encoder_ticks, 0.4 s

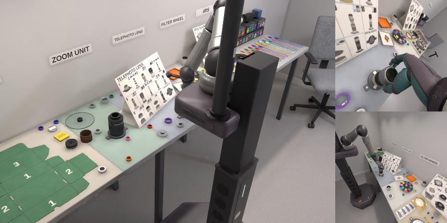R joints 56 70 28 117 38 -53 -30, 402 -238 123, -1 0 -100, 49 -87 0, 65, tips 14 6 124, 24 86 125, 6 87 126, -10 42 57, -22 41 51. Torso joints 911. Base. Camera -536 944 1056, 55 -61 -57, -72 -69 3
2683,2848,2361,3379,2476,1439,1707,65,14,6,124,24,86,125,6,87,126,-10,42,57,-22,41,51,911,0,0,2048

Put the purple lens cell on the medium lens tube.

2652,2780,2400,3467,2464,1436,1673,70,15,4,124,24,90,125,6,90,126,-10,41,62,-22,39,56,911,0,0,2048
